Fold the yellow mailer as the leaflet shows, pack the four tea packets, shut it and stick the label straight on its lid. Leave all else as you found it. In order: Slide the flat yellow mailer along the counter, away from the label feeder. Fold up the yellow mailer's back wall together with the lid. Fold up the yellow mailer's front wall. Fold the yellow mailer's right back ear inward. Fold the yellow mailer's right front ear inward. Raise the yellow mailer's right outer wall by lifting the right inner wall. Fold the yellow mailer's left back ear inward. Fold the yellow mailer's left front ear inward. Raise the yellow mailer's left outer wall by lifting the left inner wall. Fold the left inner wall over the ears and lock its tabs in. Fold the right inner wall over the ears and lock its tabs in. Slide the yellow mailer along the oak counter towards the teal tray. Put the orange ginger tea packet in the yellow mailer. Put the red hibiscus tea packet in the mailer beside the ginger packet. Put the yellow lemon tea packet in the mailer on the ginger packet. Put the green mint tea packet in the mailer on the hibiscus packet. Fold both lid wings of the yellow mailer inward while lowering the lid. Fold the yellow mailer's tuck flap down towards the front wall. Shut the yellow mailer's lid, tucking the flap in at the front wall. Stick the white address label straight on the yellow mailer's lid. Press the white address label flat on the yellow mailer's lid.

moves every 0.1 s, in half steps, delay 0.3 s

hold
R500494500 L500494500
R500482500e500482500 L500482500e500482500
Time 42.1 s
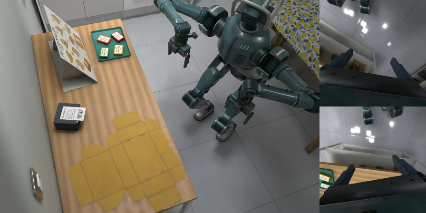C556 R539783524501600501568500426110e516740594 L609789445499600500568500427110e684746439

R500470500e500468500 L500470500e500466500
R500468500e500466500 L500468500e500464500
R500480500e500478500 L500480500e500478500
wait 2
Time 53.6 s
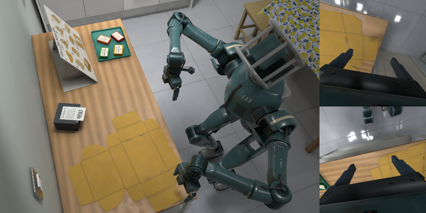C556 R528778467500600500535500406101e534734542 L538795354482598493536500407105e621750336

R412544473497502514460e487516473 L415548470493492512460
R413544471495502513460e487516472 L415548470494492515460
R413546471495502513460e486520469 L420546469495494513460
R412546473495502513460 L436536476494496511460
R412544473495502513460 L454524485495496509460
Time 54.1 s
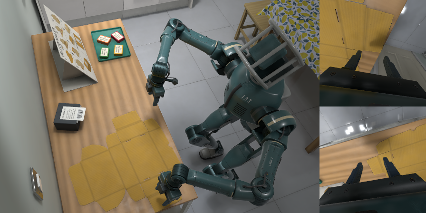C556 R508788461490599497534501406060e530739536 L520807348474596488541500409065e608754340

R412544473495502513467 L476512491498498506462
R413546471497502514500
R413546471496502516500
R413544471494502515500
R414544474495502513500
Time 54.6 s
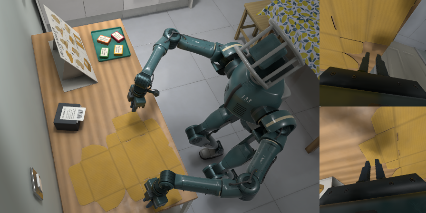C556 R484800453479598493532500405015e526746526 L505815343467593483545500411020e598759346

R418542473495502513500
R433534479496502511500
R453524484497502507500
R476510491
R493502497499500502500
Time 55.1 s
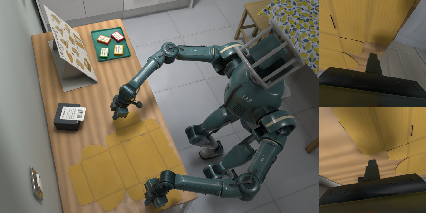C556 R459814445467594490530500405000e525756511 L505815342466593483545500411000e599759346

hold
hold
R498514493 L501516498500498500500
R494528487 L502530494
R494534489499498502500 L502532494500498500500
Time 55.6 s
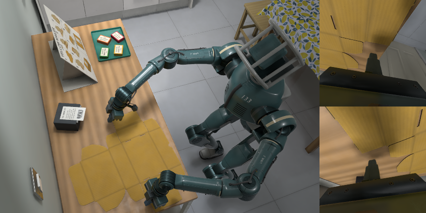C556 R454816444465593489529500404000e525759505 L505815342466593483545500411000e599759346

R497530492 L503528497
R499522497 L503524499
R501518498 L500518500
R500512500 L500510500
hold
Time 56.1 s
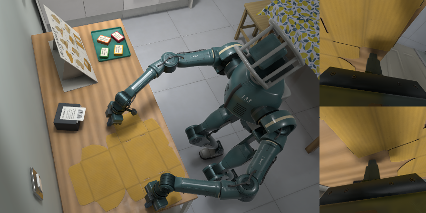C556 R453823441464592488530500405000e526763501 L505822342467593483546500411000e599762346

hold
R511504506 L511502506
R525500514 L523502513
R543500523 L535502520501502498500
R555500530 L542502525501504498500
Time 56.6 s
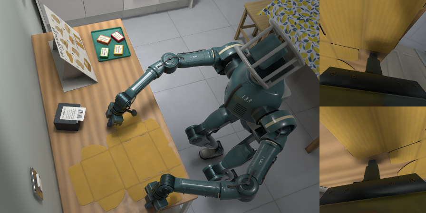C556 R453824441463592488530500405000e526764501 L505824342466593483546500411000e599763346

R562500534 L546502526501506498500
R565500538 L547502529501506498500
R567500538e505480566 L546502530501504498500
R569500539e508480563 L546502530501504496500
R567500536e510484557 L545504528
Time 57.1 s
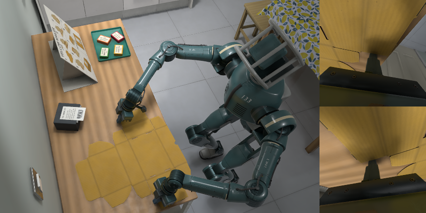C556 R465824448463592488530500405000e524760517 L514824347466592483544500410000e606762341

R566502536e512488552 L543504527e528490487
R563500532 L543504527
R555502530 L538504523
R539502521 L528504517
R523498513 L515500510
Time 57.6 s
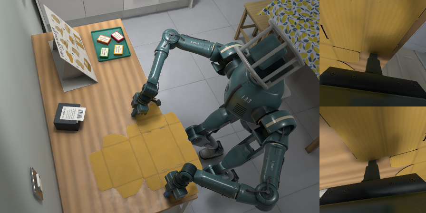C556 R485824459463592488530500405000e527755534 L527823355465592484541500409000e615760337

R509480504 L504484506
R494462498499504497500 L498464506501500498540
R486466491491514484500 L509462531504502495540
R483482487484526470500 L528474560504502489540
R482496485481534465500 L538486579505502487540
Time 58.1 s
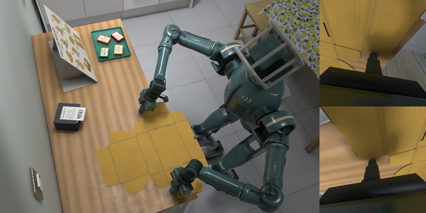C556 R493822464464593489530500405000e529754541 L532822358466593484541500409000e619759336

R483504483479536464500 L544496585506502485540
R483506483479536464500 L546500586506502485540
R483506483479536464500 L546500588506502485540
R483506483479536464500 L548500589506502485540
R483506483479534464500 L546500586506502483540e461488519
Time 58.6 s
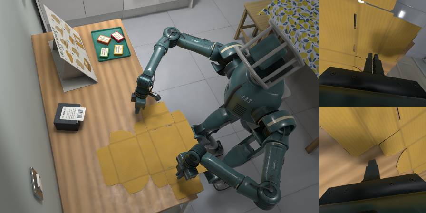C556 R489818460484597482503482402000e528755538 L540816375475596489540500408005e615756337

R481504482479534464500 L546500586508504484540e459486523
R482504480479536464500 L546500586508504486540
R482502480479536464500 L547500584506502485540
R479502481479536464500 L544500581506502485540
R479502481479536464500 L533500564504502489532
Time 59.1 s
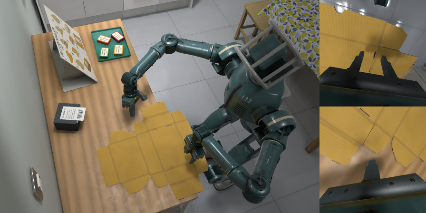C556 R483819454511592462458470414000e526762533 L554816402490599496537500407054e605754342

R479502481479536464500 L523500545503502493500
R477500481479534464500 L513500522504500495500
R477500481479534464500 L504500506
R477500481479536464500
R477500481479536464500
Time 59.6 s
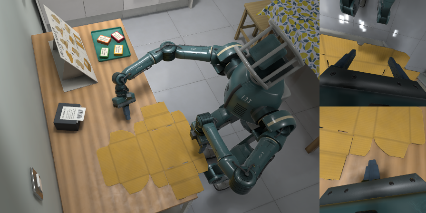C556 R477819449524576439423477441000e525770527 L563816419500600499535499406099e594753350

R478500485484530470500
R482500487487524478500
R489500494492514486500
hold
hold
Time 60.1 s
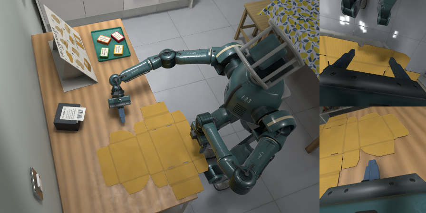C556 R471819444523556420405497470000e526777521 L564816419500600500536500407100e594754350

R501500498499500502500
hold
hold
L500516500
L499532502
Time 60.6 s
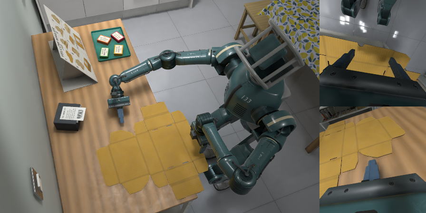C556 R471819444521553418403500475000e526779521 L564816419500600500536500407100e594754350

L499540502500498500500
L498540499
L496538499
R501500498 L494534498
R508500486494500498500 L496532499
